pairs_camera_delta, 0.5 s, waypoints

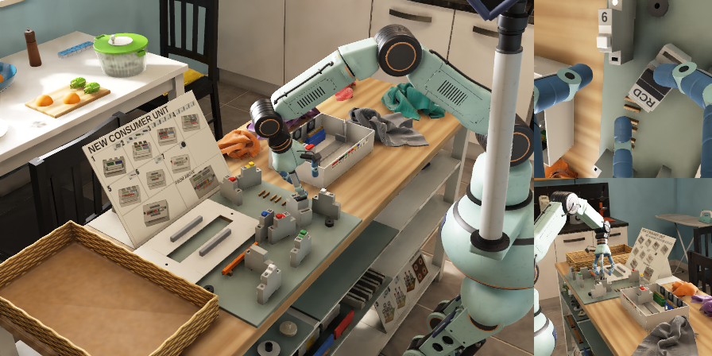R 99 10 1729, 40 62 68, -79 61 -10, 59, tips 0 -38 147, 33 19 147, -33 19 147. Base. Camera 1074, 0 -84 -54

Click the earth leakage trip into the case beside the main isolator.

position x=+0 y=+21 z=+10 rotation rx=-0.8 ry=-0.3 rz=-0.5 grip=+1 index index_x=+0 index_y=+0 index_z=+0 middle middle_x=+1 middle_y=+0 middle_z=+0 | base forward=+0 left=+0 turn_left=+0.0
